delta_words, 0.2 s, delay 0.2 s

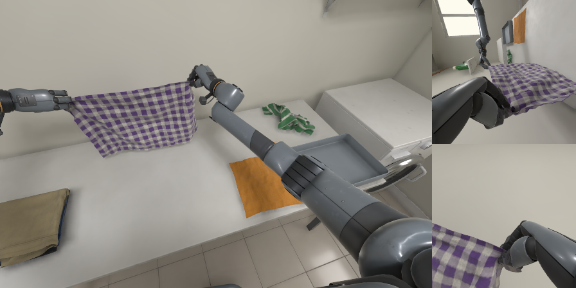R -101 402 687, -61 61 51, -20 -74 65, 0, tips 15 40 124, 24 48 124, 6 48 124, -13 48 121. L -542 406 549, -4 55 83, -100 3 -7, 0, tips 17 -45 120, 24 -57 124, 6 -57 124, -13 -53 121. Base. Head -7 49. Camera 1598, 0 75 66, 100 0 0

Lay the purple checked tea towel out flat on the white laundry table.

R right 2 down 46 near 6 tipaway 1t506532485i498483492m500491496r500500500 L right 2 down 45 near 6 tipaway 0 open 1t503482491i499515494m500506498r500499500 B500500500
